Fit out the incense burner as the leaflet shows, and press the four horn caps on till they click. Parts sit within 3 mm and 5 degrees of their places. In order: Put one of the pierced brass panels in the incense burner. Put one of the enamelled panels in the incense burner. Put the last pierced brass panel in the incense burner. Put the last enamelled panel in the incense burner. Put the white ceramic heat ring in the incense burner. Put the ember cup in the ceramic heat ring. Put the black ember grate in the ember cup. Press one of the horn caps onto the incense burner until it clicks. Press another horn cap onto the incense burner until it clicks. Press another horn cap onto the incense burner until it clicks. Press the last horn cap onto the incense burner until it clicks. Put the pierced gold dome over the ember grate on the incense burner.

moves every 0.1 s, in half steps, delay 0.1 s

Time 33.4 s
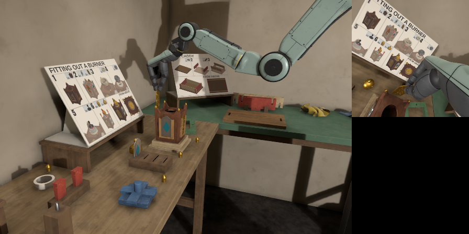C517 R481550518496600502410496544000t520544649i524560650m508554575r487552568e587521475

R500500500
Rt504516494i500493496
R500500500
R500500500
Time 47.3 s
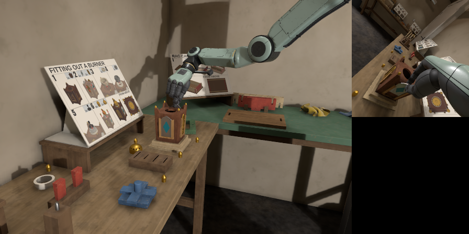C517 R501570526476596489456479413000t520547648i522564650m508554576r486551567e585508503

Rt503510497i502490496
R500500500t501503499i501496499
Rt500499500i500501500
R500498498
Rt500499500
R500496500i500501500
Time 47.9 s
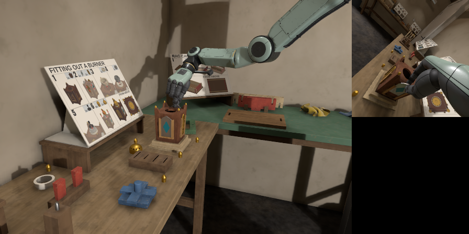C517 R501570526476596489456479413000t520546648i522566650m508554576r486551567e585508502

R500484500t500497500i499503500
R498472500t500493500i498509500m500499503r500499503
R498466498t500490500i498511500m500497505r500497507
R497468494t500488500i499512500m500499509r500497508
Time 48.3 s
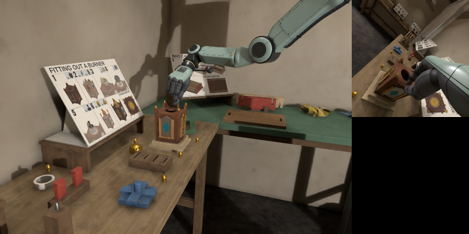C517 R501567526476596489456479413000t520542648i522569650m508554577r486551568e585508502

R494478481500502498500t500488500i499511500m500500507r500499507
R486492463500508496500t500488500i499511500m500500505r500500505
R477498440500514496500t500488500i499511500m500499504r500500504
R471498419500518496500t500488500i499511500m500500503
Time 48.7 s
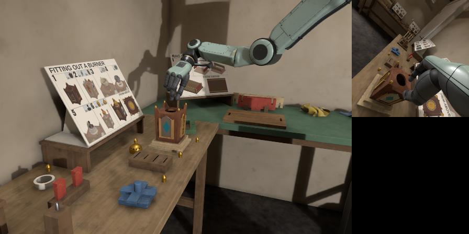C517 R499562522477597490453480414021t519528648i520584650m508552586r487548577e586511499

R468498407499520494500t500489500i500511500
R467496403497520494500t500489500i500511500m500501502
R465496403497522494500i500508500
R463496403498522496500
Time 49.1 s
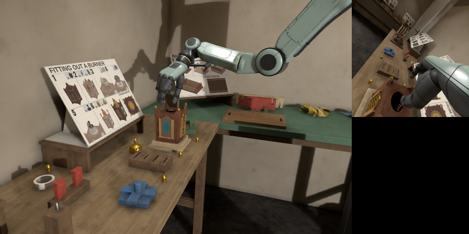C517 R492561503480598492440482422042t519514648i520598650m508552589r487548580e589519486

R461500404498522496500
R459504402497522494500
R461502402497522494500
R463502399498520496500
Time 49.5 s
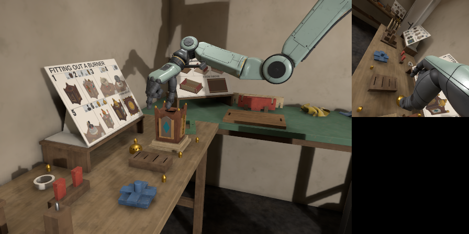C517 R484561481484599494426484434049t519510648i519602650m508552590r487548580e590523474

R465504399498520496500
R467506397498522496500
R469504401498522496500
R471502405496522496500
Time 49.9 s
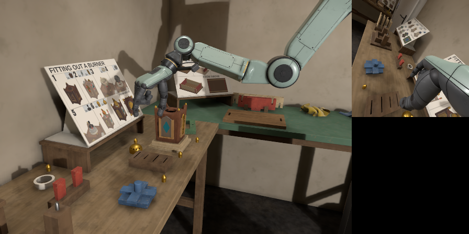C517 R477562459488599495416487447049t519510648i519602650m508552590r487548580e589525463

R470502407496522496500
R468504405496522496500
R467504403496522496500
R469504403496522496500
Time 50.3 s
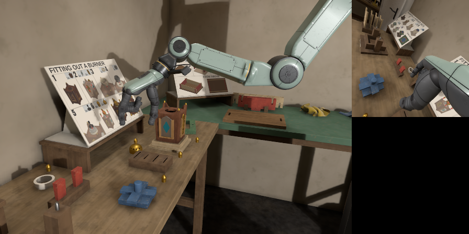C517 R470563437491599494408489463049t519510648i519602650m508552590r487548580e586524454

R473504400496520496500
R477504396496520496500
R479508398496522496500
R477510402496522498500
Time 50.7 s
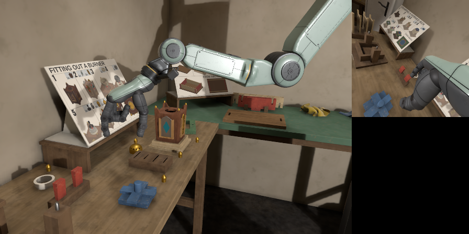C517 R465564415493599492403492479049t519510648i519602650m508552590r487548580e580520444

R481508414496518498500
R484504429496514498500
R489500455498510500500
R493498475498508500500
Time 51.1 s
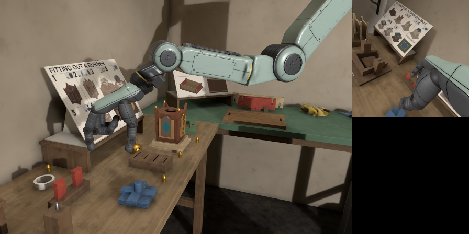C517 R460566395494599489400493493049t519510648i519602650m508552590r487548580e575514434

R497500488
hold
hold
hold
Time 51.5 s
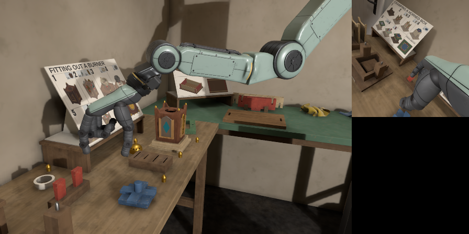C517 R460566391494599489400493497049t519510648i519602650m508552590r487548580e574512431

B503500499
B511500497
B522500493
B534500488
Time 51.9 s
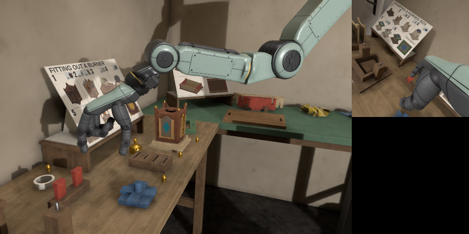C517 R457565392493599489400493497049t519510648i519602650m508552590r487548580e572513432

B543499484
B550499482
B554499482
B555499483
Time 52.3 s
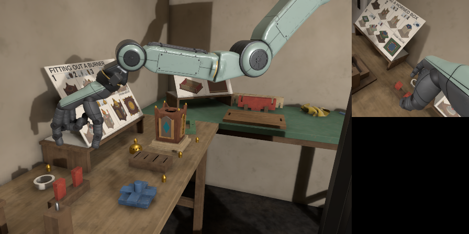C517 R435566405493599489400493501049t519510648i519602650m508552590r487548580e554513439

B554498483
B550499484
B543499488
B535499491
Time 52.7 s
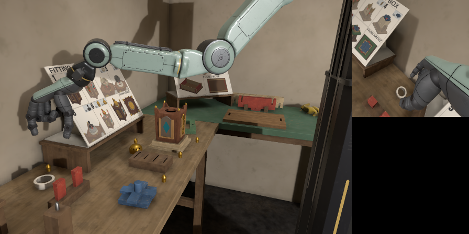C517 R410566420493599489400494506049t519510648i519602650m508552590r487548580e530512449

B525499493
B512499498
hold
hold
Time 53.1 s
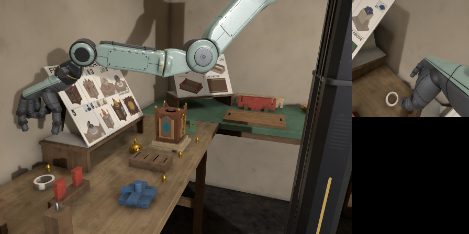C517 R401566427493599489400494508049t519510648i519602650m508552590r487548580e519512454

hold
hold
hold
hold
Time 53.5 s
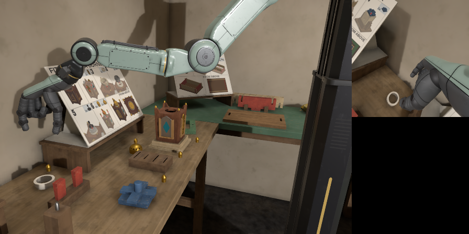C517 R402566426493599489400493507049t519510648i519602650m508552590r487548580e519513454

hold
B500500500
R500504500
R498516500e500516500
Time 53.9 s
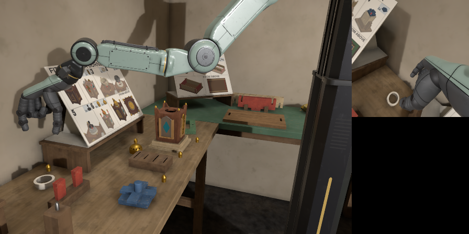C517 R402565426492599489400493507049t519510648i519602650m508552590r487548580e519512454

R500532500e500534500
R502544500e502542500
R500548500e500540500
R500548500e500540500
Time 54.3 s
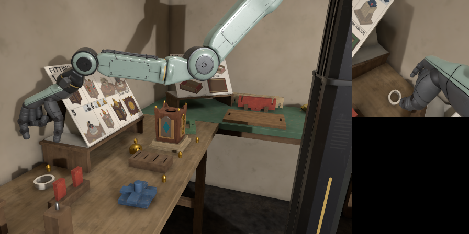C517 R402574426493599489400493507049t519510648i519602650m508552590r487548580e519518454

R500540502e500540500
R500536500e500540500
R500538500e500540500
R500542500e500540500
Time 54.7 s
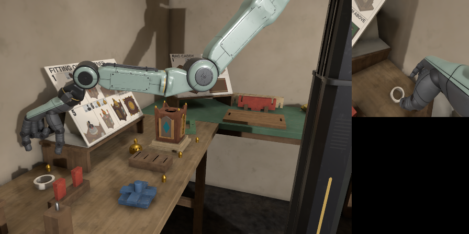C517 R402583426493599489400493507049t519510648i519602650m508552590r487548580e519527454

R500540500e500540500
R500536500e500540500
R500526500e500540500
R500512500e500526500
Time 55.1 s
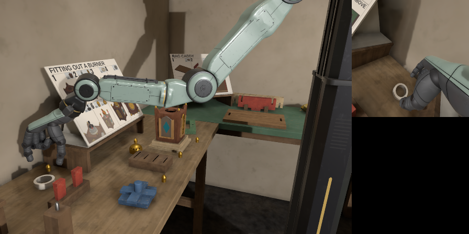C517 R402592426493599489400493507049t519510648i519602650m508552590r487548580e519536454

hold
hold
hold
hold
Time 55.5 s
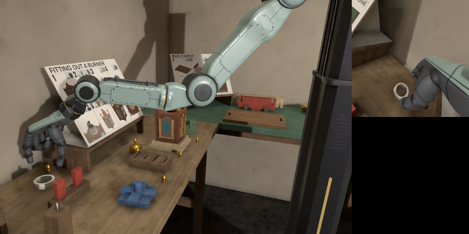C517 R402592426493599489400493507049t519510648i519602650m508552590r487548580e519539454

R500506502498506500500
R498512504496512498500
R499518506496518498500
R499520506496522498500
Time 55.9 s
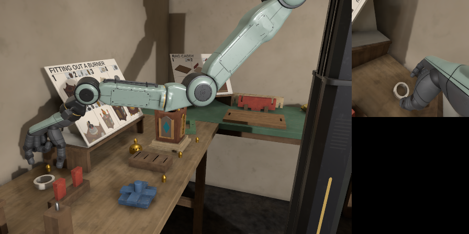C517 R401594427493599488401494514049t519510648i519602650m508552590r487548580e519539454

R500522504494522497500
R498520504494520499500
R500514502496516500500
R500508500498510500500
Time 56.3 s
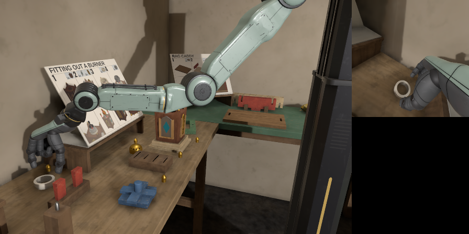C517 R401598428492598485405497530049t519510648i519602650m508552590r487548580e519538453

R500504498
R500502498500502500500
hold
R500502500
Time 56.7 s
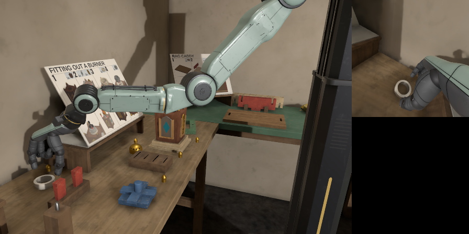C517 R401599427491598484406497533049t519510648i519602650m508552590r487548580e519538452

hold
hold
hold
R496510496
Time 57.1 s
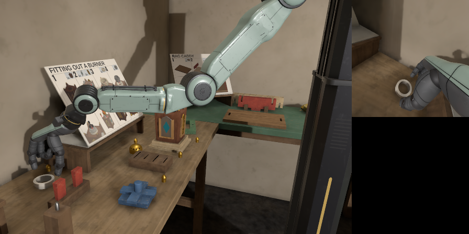C517 R401599427491598484406497533049t519510648i519602650m508552590r487548580e518538452

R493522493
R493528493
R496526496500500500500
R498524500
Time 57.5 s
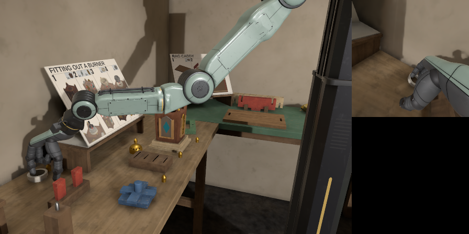C517 R400604426491598484406497533049t519510648i519602650m508552590r487548580e516536451

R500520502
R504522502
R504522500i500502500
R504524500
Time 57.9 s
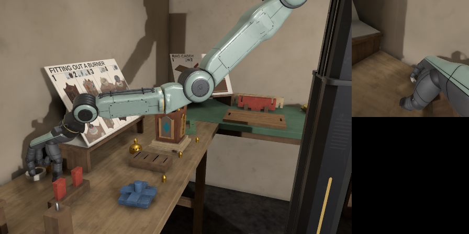C517 R399605426489598485406495533048t519510648i519601650m508552590r487548580e516535451

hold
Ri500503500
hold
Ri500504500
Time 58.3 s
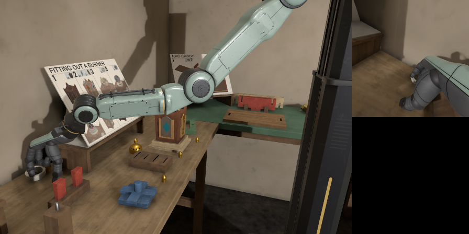C517 R399605425488598485406494533049t519509648i520601650m508552590r487548580e516536450

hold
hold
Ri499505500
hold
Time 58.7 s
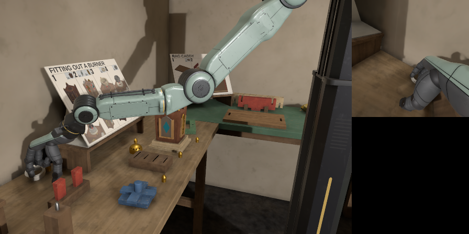C517 R399606425488598485406494533048t519509648i521601650m508552590r487548580e516536450

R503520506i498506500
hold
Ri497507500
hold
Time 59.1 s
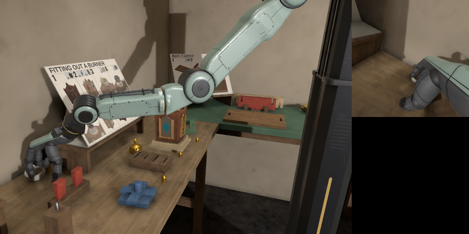C517 R399606425489598484406494532048t519509648i521601650m508552590r487548580e516536450

R503510508
R503496510i498508500
R503488508501498494500
R502480504504494496500i500501500
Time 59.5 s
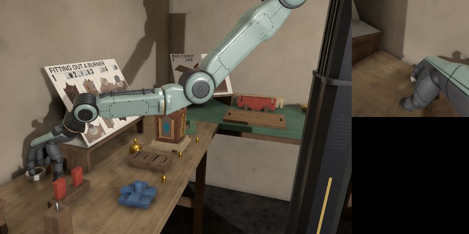C517 R400605426490598485406496533052t519509648i518608650m508552590r487548580e517536451

R504474502510488495500i501496500
R502470502515482494500i501495500
R500468502519478494500i501496500
R503468506523474493500i501498500
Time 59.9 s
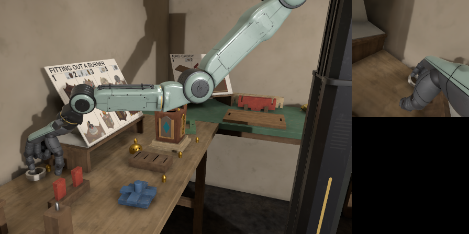C517 R400599427495600493402496522050t519509648i519604650m508552590r487548580e516536451

R503466508524472495500
R503466506524474497500
R503468508524474499500
R501470510524474499500
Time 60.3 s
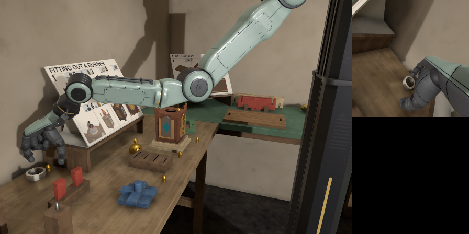C517 R401591429497599511400497501050t519509648i519603650m508552590r487548580e515535450

R501470510522474502500
R503466508523474504500
R505472508521476504500
R507478507516480502500
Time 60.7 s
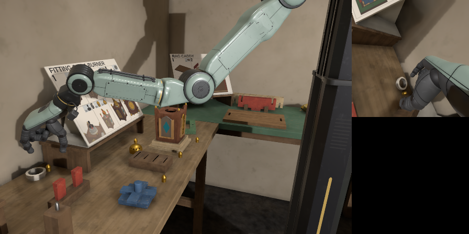C517 R401584432491596527402496480050t519509648i519603650m508552590r487548580e517536450

R505484506512486501500
R500488504508490501500
R500494502506494501500
hold
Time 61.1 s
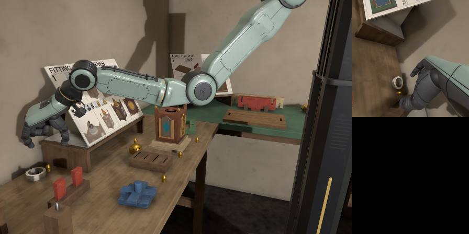C517 R402581434486593534405497469050t519509648i519603650m508552590r487548580e519538450

hold
hold
R500506500
R500520500e500518500
R500536500e500536500
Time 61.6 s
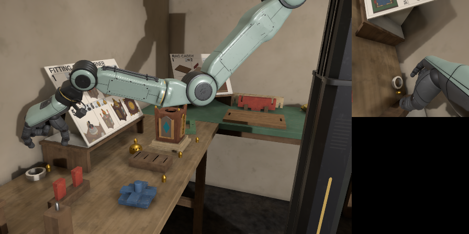C517 R402581434486593535405497469050t519509648i519603650m508552590r487548580e519538450

R500546500e500544500
R498548500e502542500
R500546500e502542500
R500536500e500542500
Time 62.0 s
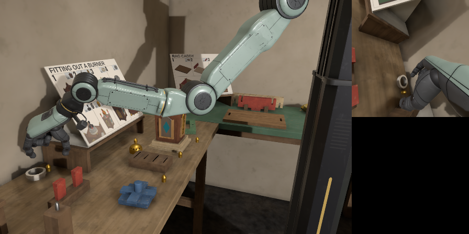C517 R402591434486593535405497469050t519509648i519603650m508552590r487548580e519546450

R500518500e500532500
R500504500
hold
hold
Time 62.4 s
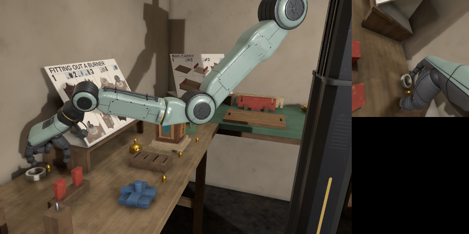C517 R401596434486593535405497469050t519509648i519603650m508552590r487548580e518553450

hold
R498500500
R488496499502496502500
R472492499506492503500
